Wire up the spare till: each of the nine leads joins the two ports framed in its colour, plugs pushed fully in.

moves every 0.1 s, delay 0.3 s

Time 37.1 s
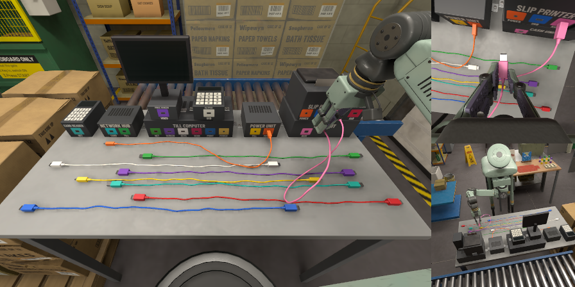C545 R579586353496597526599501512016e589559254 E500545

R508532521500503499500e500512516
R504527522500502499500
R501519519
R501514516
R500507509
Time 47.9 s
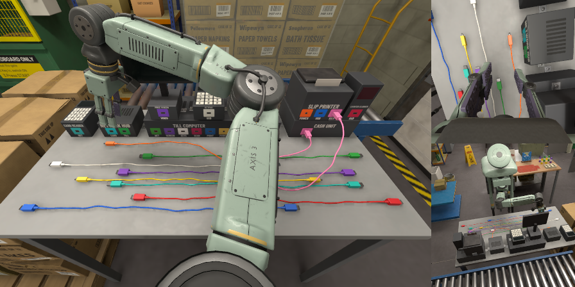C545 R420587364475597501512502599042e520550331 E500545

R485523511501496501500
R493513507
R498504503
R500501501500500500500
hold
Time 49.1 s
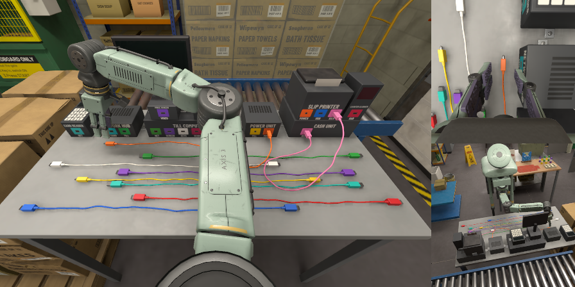C545 R405604372474597500500500600042e502561336 E500545

hold
R499510500500500500480e502501500
R499519500
R499524500500501500500
R498523499
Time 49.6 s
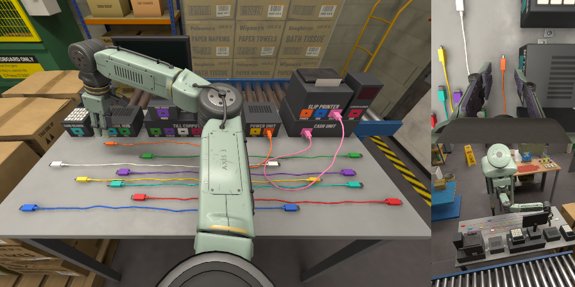C545 R406604372474597500500500600042e503561336 E500545

R498519500
R500515500
R500513500
R500511500500500500478
R500507500
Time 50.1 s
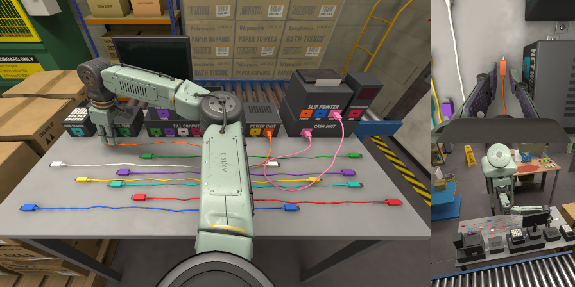C545 R405615372474597500501500600022e504567337 E500545

R500502500
hold
hold
hold
hold
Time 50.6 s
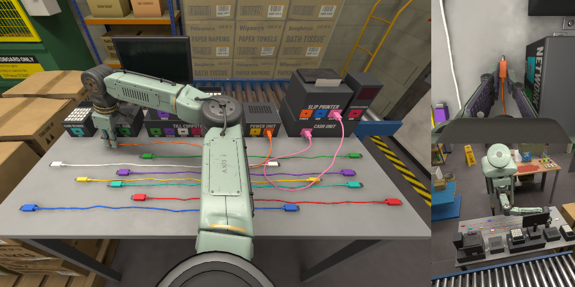C545 R405620372474597500501500600013e504569337 E500545

hold
R500498500e501495499
R501489499
R502479498
R506470495500502500500
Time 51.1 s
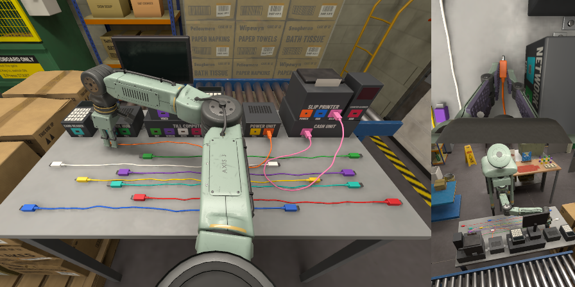C545 R405620372474597500501500600012e504569337 E500545

R512463492500503500500e513480495
R520455487500505500500e519474493
R524450483500506500500e523472491
R526447481499506500500e523471489
R527446481499507500500e522471487
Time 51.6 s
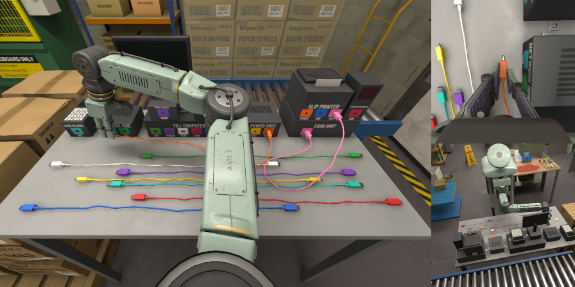C545 R409604369474597502504500600012e507561336 E500545

R529447481499508500500e522473485
R531447480499508499500e519484489
R536451482499509499500e522489489
R542455484499510500500e528484484
R548462487499512500500
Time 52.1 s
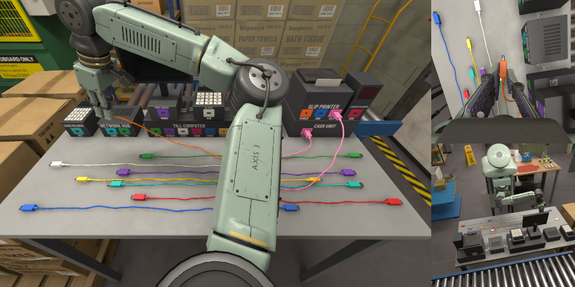C545 R424575359474596505518499598012e520546329 E500545

R553468489500514499500
R558476492499515499500e541491474
R561484495499515500500e543496472
R564492498499516500500e543502471
R564497499499517499500e541506471
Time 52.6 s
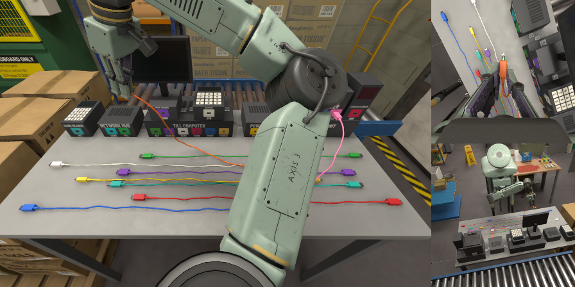C545 R449554351476596511539499592012e537539320 E500545

R564499500499517499500e540502464
R565500501499516499500e537502461
R564501501500516500500e533506464
R563501501500516500500e529509467
R564500500500517499500e525509467
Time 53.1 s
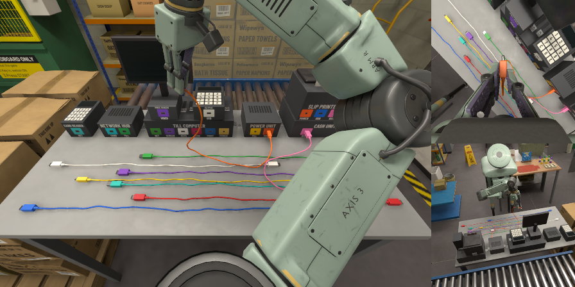C545 R484551350480596517565500576012e560539303 E500545

R564500500499517499500e521508469
R565500501499517500500e519504465
R565500501500517500500e516501464
R563500500500516499500e512502469
R564502500500516499500e509498467
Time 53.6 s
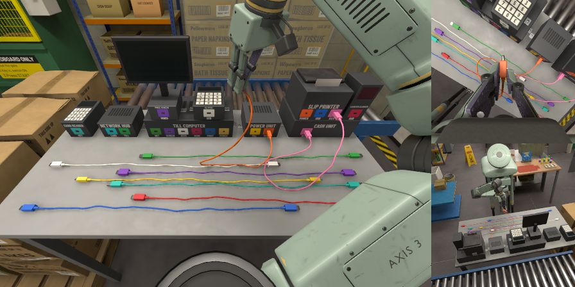C545 R515551351485597522583500555012e576544285 E500545

R563510502500516499500e507496467
R560518504500516499500e507503474
R553530506500514499500e509514482
R546540508500512500500e511523487
R539548509501510500500e511526490
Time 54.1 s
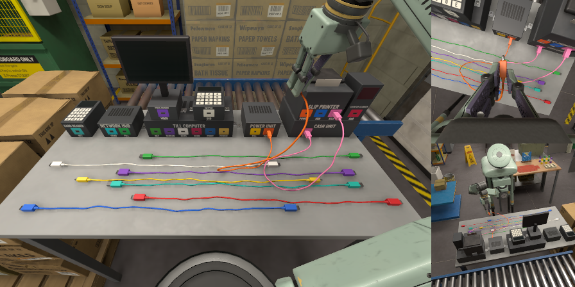C545 R553554351493597525597501524012e582544266 E500545

R533550510501508499500e509525493
R524546514500506499500
R517538517500505500500
R509530521
R505524522500501499500
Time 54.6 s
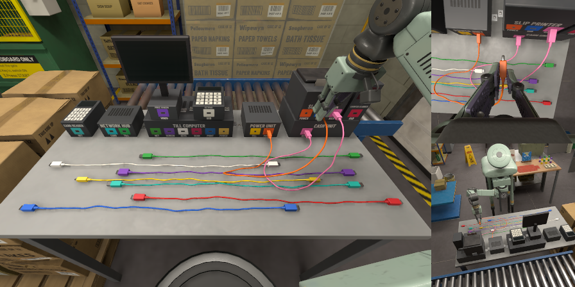C545 R576577356499597526600500504012e587555259 E500545

R502518520e498503514
R500512515e498501510
R499505508501500500500
R499502503
hold
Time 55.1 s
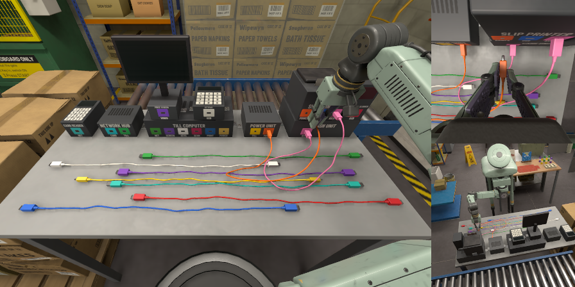C545 R580591367500597525600500501012e588562266 E500545

hold
hold
hold
hold
hold
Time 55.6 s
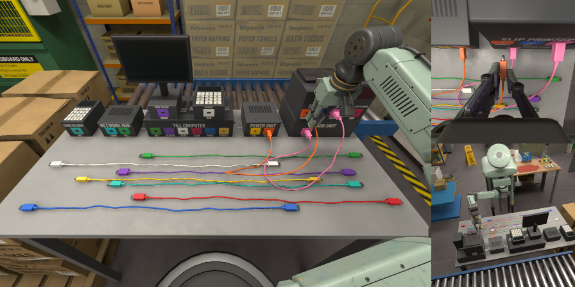C545 R580592368500597526600500501012e588562267 E500545

hold
hold
hold
hold
hold
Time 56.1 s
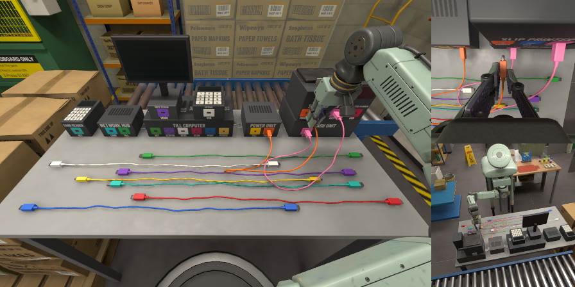C545 R580592368500597526600500501012e588562267 E500545

hold
hold
R499499500
R499499504
R499499508
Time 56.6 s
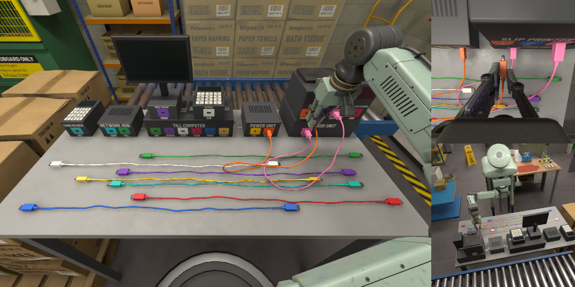C545 R580592368500597526600500501012e588562267 E500545

R499500509
R500500508
R500500507
R500500507
R501500508
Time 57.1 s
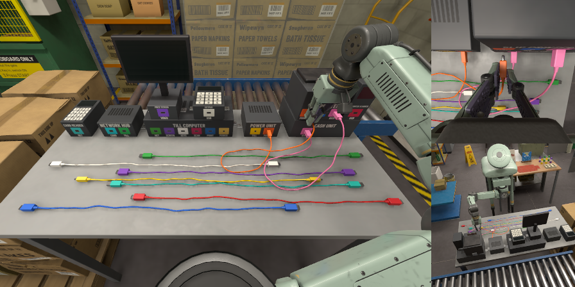C545 R579591371500597526600500501012e587562270 E500545

R500500508
R500500510502500500500
R499500513503500500500
R499500513504500500500
R499500512
